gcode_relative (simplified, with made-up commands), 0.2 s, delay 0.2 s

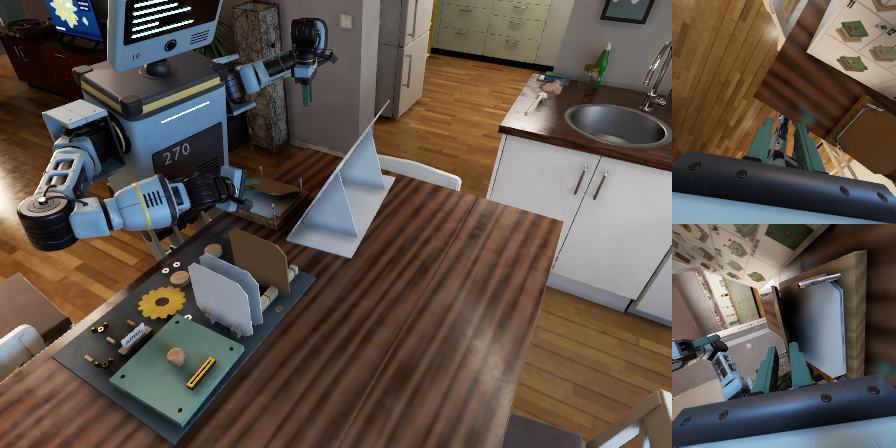R 369 -13 105, -12 88 -45, 7 -45 -89, 16. L 290 334 217, 1 -1 -100, 44 -90 1, 29. Base. Camera 1154 -691 780, -46 63 -63, 81 59 0

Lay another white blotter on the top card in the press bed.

T1 G91 G1 X0.0 Y0.3 Z-1.6 A-3.1 B-0.4 C0.0 S15.8
